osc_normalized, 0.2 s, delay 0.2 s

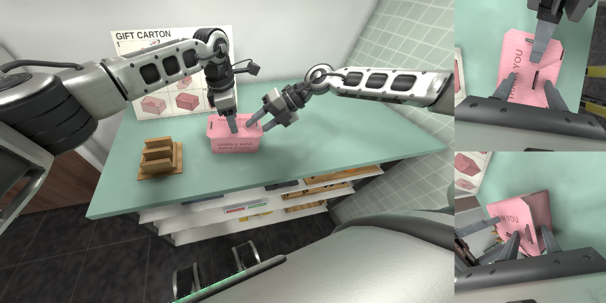R 441 -233 867, 21 65 -73, -21 -70 -68, 44. L 461 -165 893, -4 -26 -96, -96 29 -3, 60. Base. Head -19 50. Camera 112 -25 1196, 61 -21 -77, -32 -95 0

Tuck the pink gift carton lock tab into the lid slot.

[0.000, 0.000, 0.000, 0.000, 0.000, 0.000, 0.22, 0.002, 0.000, -0.014, 0.000, 0.000, 0.000, -0.08, 0.000, 0.000, 0.000, 0.000, 0.000]
